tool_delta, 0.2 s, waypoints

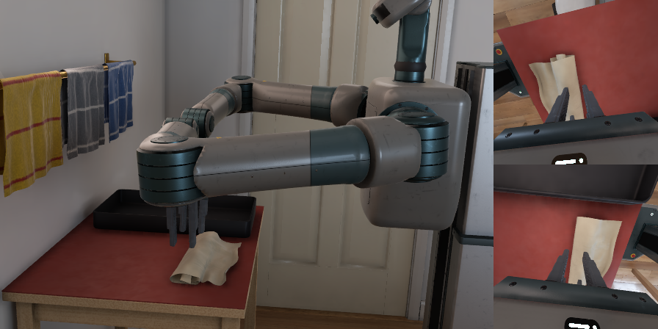R -120 470 1302, -2 99 -14, 99 0 -14, 35. L -132 470 1210, 2 99 14, -99 0 14, 34. Base. Camera 539, 1 23 97, 100 -3 0

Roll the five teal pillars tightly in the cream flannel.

R501501500500499500500 L499499501500499500500 B500500500
